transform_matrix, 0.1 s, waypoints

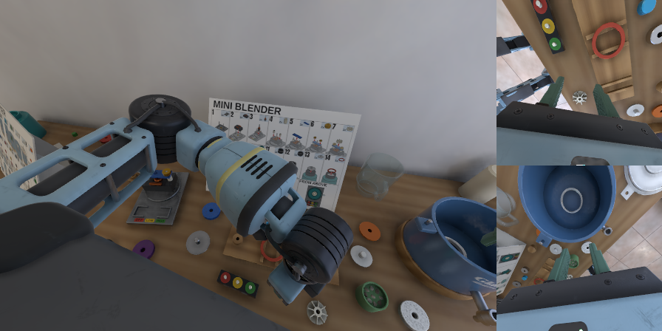R 463 -336 215, 0 1 -100, -50 -87 -1, 38. L 314 -17 87, -1 1 -100, 89 -45 -1, 56. Base. Head 22 48. Camera 193 29 554, 62 25 -74, 37 -93 0
right matrix: 0.865 -0.502 0.004 0.463 -0.502 -0.865 0.006 -0.336 0.001 -0.008 -1.000 0.215; gripper: 0.038
left matrix: 0.450 0.893 -0.007 0.314 0.893 -0.450 0.008 -0.017 0.004 -0.010 -1.000 0.087; gripper: 0.056
base: 0.000 0.000 0.000
head: 0.383 0.837

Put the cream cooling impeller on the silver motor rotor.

right matrix: 0.865 -0.502 0.005 0.463 -0.502 -0.865 0.007 -0.337 0.001 -0.009 -1.000 0.215
left matrix: 0.414 0.910 -0.004 0.294 0.910 -0.414 0.000 -0.080 -0.002 -0.004 -1.000 0.072
head: 0.380 0.836
